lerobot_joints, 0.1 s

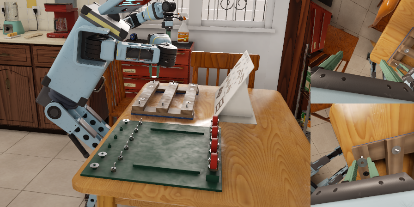R joints 114 -2 -86 104 84 -96 27, 355 92 852, 0 0 -100, 98 -20 0, 29. L joints 140 69 -84 109 104 -109 43, 449 377 1019, 1 0 -100, 0 -100 0, 110. Torso joints 339. Base. Camera 311 -1791 1338, 3 94 -33, 100 -2 2
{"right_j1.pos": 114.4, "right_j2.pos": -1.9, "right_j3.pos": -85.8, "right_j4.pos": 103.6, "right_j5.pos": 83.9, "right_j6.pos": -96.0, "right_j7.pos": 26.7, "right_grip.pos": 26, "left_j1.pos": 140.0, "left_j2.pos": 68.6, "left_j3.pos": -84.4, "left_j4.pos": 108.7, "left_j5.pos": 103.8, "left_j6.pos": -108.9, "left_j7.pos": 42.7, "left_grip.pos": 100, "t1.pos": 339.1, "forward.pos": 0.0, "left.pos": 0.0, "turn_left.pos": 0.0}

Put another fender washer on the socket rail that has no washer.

{"right_j1.pos": 112.9, "right_j2.pos": -1.8, "right_j3.pos": -87.5, "right_j4.pos": 103.5, "right_j5.pos": 82.0, "right_j6.pos": -94.7, "right_j7.pos": 26.4, "right_grip.pos": 21, "left_j1.pos": 140.0, "left_j2.pos": 68.6, "left_j3.pos": -84.4, "left_j4.pos": 108.7, "left_j5.pos": 103.8, "left_j6.pos": -108.9, "left_j7.pos": 42.7, "left_grip.pos": 100, "t1.pos": 339.0, "forward.pos": 0.0, "left.pos": 0.0, "turn_left.pos": 0.0}
